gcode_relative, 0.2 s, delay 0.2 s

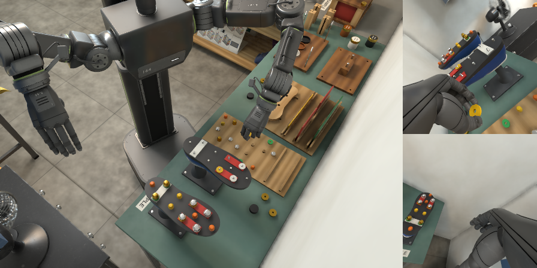R 434 -367 476, 0 0 -100, 100 0 0, 81, tips 13 -10 103, 18 89 104, 3 90 105, -11 90 102, -24 88 86. L 514 119 199, 0 0 -100, -37 93 0, 16, tips 12 -23 105, 20 -52 106, 5 -51 106, -8 -34 52, -18 -33 47. Base. Camera 891 -315 1015, -47 30 -83, 52 85 2

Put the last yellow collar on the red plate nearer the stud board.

T1 G91 G1 X0.1 Y-0.3 Z-0.1
T2 G91 G1 X13.2 Y-34.0 Z-2.1 A0.0 B0.0 C0.0 S0.5
